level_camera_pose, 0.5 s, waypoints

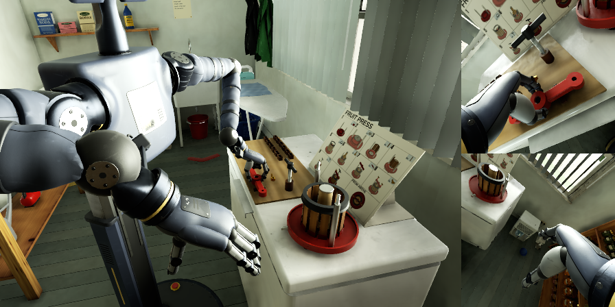R -45 341 301, 0 100 0, 99 0 16, 96, tips 15 -12 123, 21 106 124, 4 106 125, -13 107 122, -28 104 102. L 77 628 975, 0 100 0, -98 0 -19, 33, tips 16 -22 124, 24 -70 125, 6 -70 125, -9 -40 62, -21 -39 56. Base. Camera 667, -2 46 89, 100 5 0
R489585325500600500599500516096t500500500i500500500m500500500r500500500l500500500 L519657494500600500402500481033t500500500i500500500m500500500r500500500l500500500 B500500500

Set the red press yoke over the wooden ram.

L524640485500600500401500485018t503470490i498515496m500516495r499499496l500498496
